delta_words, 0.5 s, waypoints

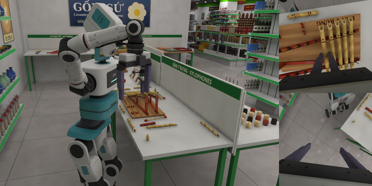R -14 292 878, 0 100 0, 73 0 69, 128. L 39 637 1915, -1 100 2, -27 -3 96, 24. Base. Camera 739, 1 31 95, 100 -2 0

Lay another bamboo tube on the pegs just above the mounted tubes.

R left 1 near 1 L right 1 up 27 tipaway 1 open 8 B500500500
